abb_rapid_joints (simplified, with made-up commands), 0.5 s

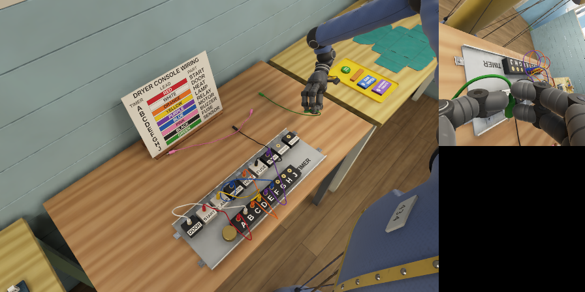R joints 82 79 -129 73 -78 72 -8, 404 -670 149, -15 89 -42, 42 44 79, 3, tips 0 -16 159, 15 7 159, -15 12 160. Torso joints 891. Base. Camera 307 243 1031, 31 -52 -80, -87 -49 -2
MoveAbsJ [82.3,79.4,-129.0,72.6,-78.5,72.3,-8.3], v10, fine, tool0;
g_MoveTo 2.7;
Set_thumb [0.0,-15.7,158.8];
Set_index [15.2,7.3,159.1];
Set_middle [-15.2,11.7,160.5];
Set_torso [890.7];
Set_base [0.0,0.0,0.0];

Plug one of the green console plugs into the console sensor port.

MoveAbsJ [73.3,75.4,-121.8,76.2,-70.1,82.9,37.8], v200, fine, tool0;
g_MoveTo 0.0;
Set_thumb [0.0,-10.2,155.9];
Set_index [15.2,4.3,157.5];
Set_middle [-15.2,6.0,157.6];
Set_torso [894.6];
Set_base [-0.1,-0.1,0.0];
